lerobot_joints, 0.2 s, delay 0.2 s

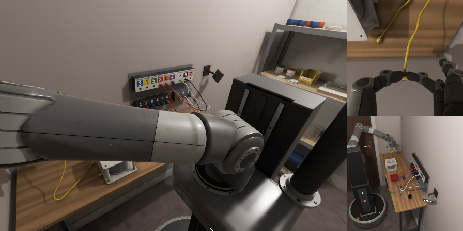R joints 13 70 -65 99 -85 -43 85, 366 -611 1015, 1 -48 -88, 100 -8 5, 8, tips 0 -18 157, 30 94 177, 0 13 160, -30 97 176. Torso joints 918. Base. Camera 359 144 1562, -54 -64 -55, -79 61 7
{"j1.pos": 13.4, "j2.pos": 70.3, "j3.pos": -65.3, "j4.pos": 98.7, "j5.pos": -84.9, "j6.pos": -42.6, "j7.pos": 85.0, "grip.pos": 5, "thumb_x.pos": 0.0, "thumb_y.pos": -17.9, "thumb_z.pos": 156.9, "index_x.pos": 30.3, "index_y.pos": 94.3, "index_z.pos": 176.6, "middle_x.pos": 0.0, "middle_y.pos": 13.3, "middle_z.pos": 159.6, "ring_x.pos": -30.3, "ring_y.pos": 97.0, "ring_z.pos": 175.5, "t1.pos": 918.4, "forward.pos": 0.0, "left.pos": 0.0, "turn_left.pos": 0.0}

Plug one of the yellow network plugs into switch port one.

{"j1.pos": 16.5, "j2.pos": 57.3, "j3.pos": -68.3, "j4.pos": 101.2, "j5.pos": -81.8, "j6.pos": -53.1, "j7.pos": 55.7, "grip.pos": 0, "thumb_x.pos": 0.0, "thumb_y.pos": 2.1, "thumb_z.pos": 144.9, "index_x.pos": 30.3, "index_y.pos": 93.7, "index_z.pos": 176.9, "middle_x.pos": 0.0, "middle_y.pos": -17.7, "middle_z.pos": 137.6, "ring_x.pos": -30.3, "ring_y.pos": 95.5, "ring_z.pos": 176.5, "t1.pos": 919.6, "forward.pos": -0.1, "left.pos": 0.0, "turn_left.pos": 0.0}
